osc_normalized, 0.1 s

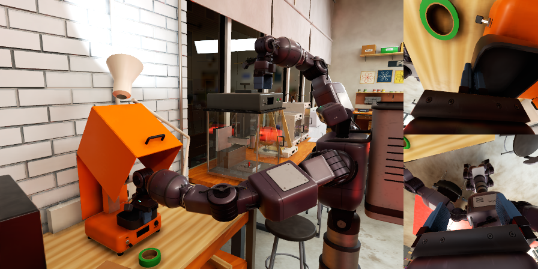R 383 74 642, 0 0 -100, 0 -100 0, 94. L 680 520 117, 1 0 -100, 100 1 1, 4. Camera -57 1181 632, 56 -81 -17, -82 -57 0

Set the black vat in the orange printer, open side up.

[0.000, 0.000, 0.000, 0.000, 0.000, 0.000, -1.00, 0.010, 0.003, -0.012, -0.004, 0.012, 0.007, 1.00]
